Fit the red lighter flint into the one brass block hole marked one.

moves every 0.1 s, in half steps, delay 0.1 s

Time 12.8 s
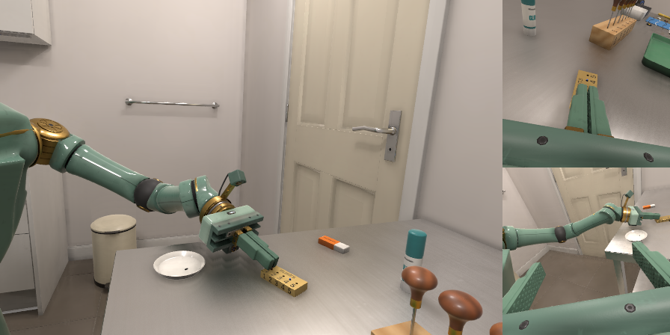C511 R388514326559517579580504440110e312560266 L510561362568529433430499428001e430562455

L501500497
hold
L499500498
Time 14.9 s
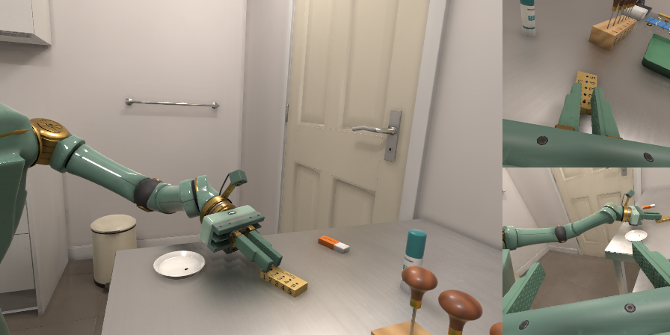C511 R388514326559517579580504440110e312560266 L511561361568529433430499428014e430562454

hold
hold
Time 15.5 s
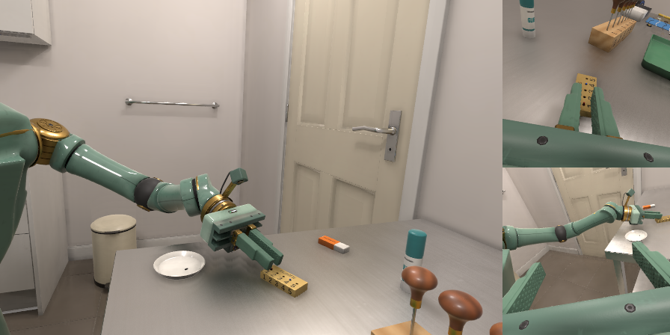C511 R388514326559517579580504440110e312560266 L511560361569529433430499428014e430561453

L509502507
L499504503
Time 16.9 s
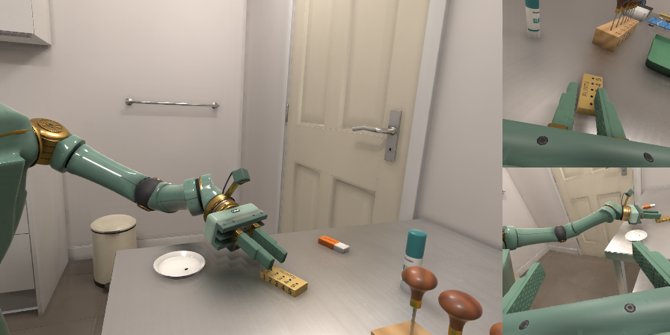C511 R389514326559517579580504440110e312560266 L512560363569529434430500428023e430561455

L477448507
L475448512500500500504
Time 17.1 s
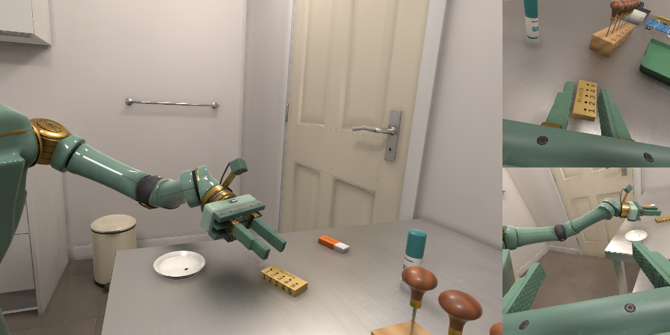C511 R388514326559517579580504440110e312560266 L510554363569529434431500428031e431560455

L476452514
L482464514
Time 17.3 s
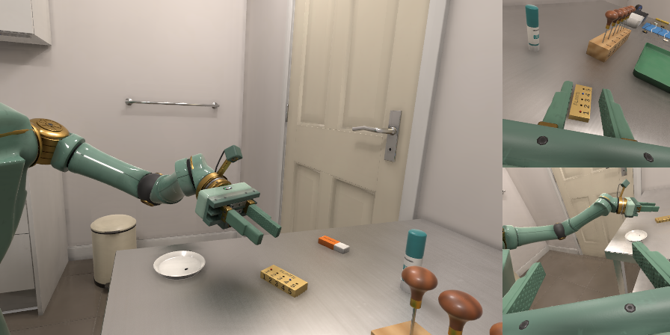C511 R388514326559517579580504440110e312560266 L508549365569529434431500428035e431558457

L490480506
hold
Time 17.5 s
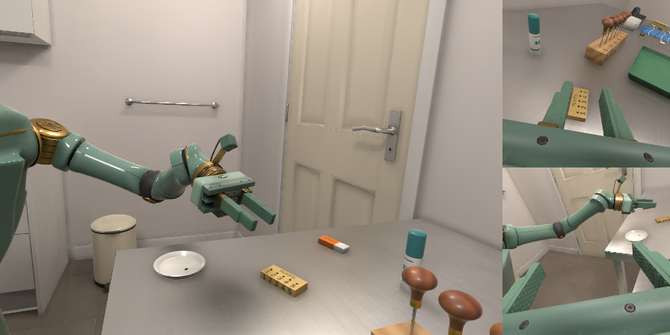C511 R388514326559517579580504440110e312560266 L506545367569529434431500428035e432557459

hold
hold
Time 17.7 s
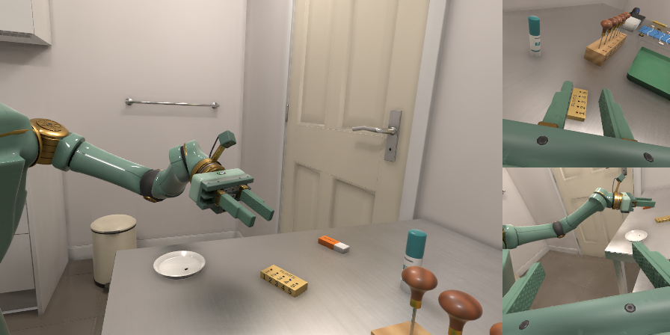C511 R388514326559517579580504440110e312560266 L505544367569529434431500428035e432557460

hold
hold
L500498500
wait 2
L498498501
hold
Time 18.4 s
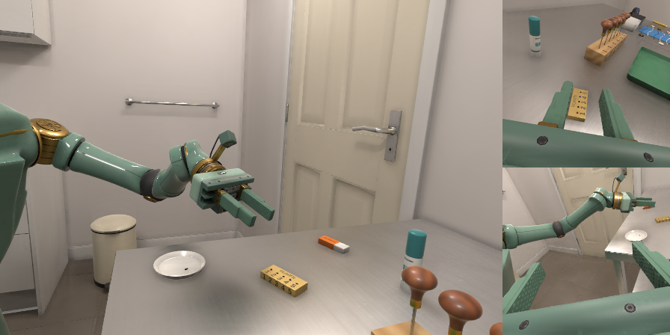C511 R388514326559517579580504440110e312560266 L505544367569529434431500428035e432557460

hold
hold
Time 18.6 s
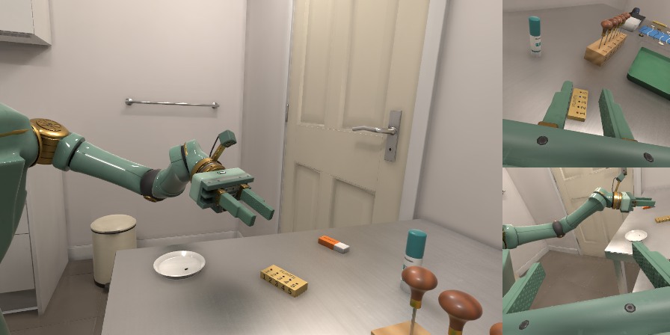C511 R388514326559517579580504440110e312560266 L505543367569529434431500428035e432556460

hold
hold
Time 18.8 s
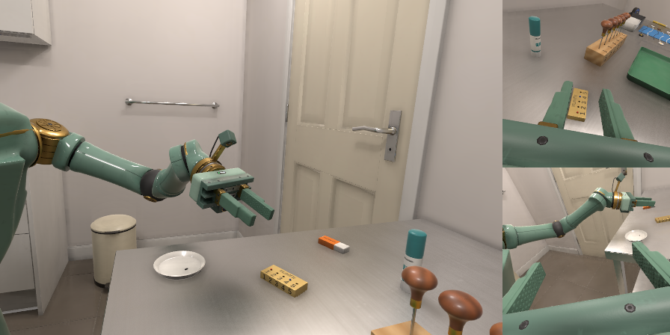C511 R388514326559517579580504440110e312560266 L505543367569529434431500428035e432556460

hold
hold
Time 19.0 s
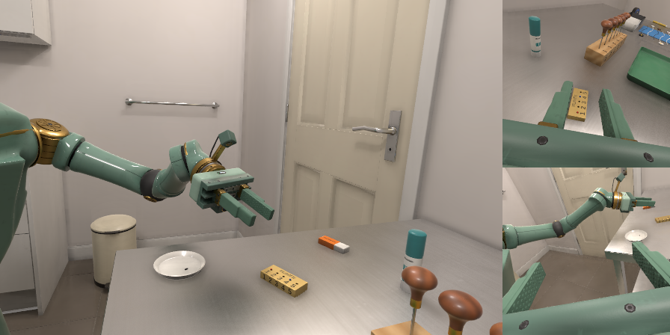C511 R388514326559517579580504440110e312560266 L505544367569529434431500428035e432556460

hold
hold
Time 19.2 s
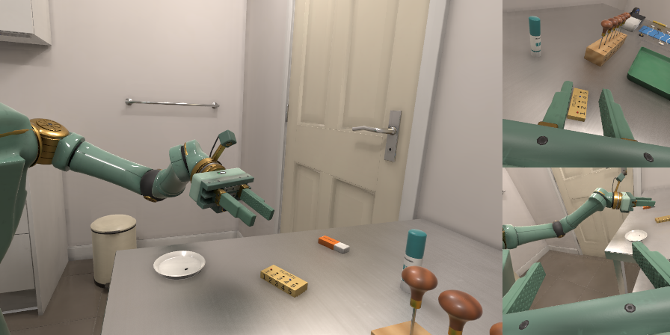C511 R388514326559517579580504440110e312560266 L505544367569529434431500428035e432557460

done
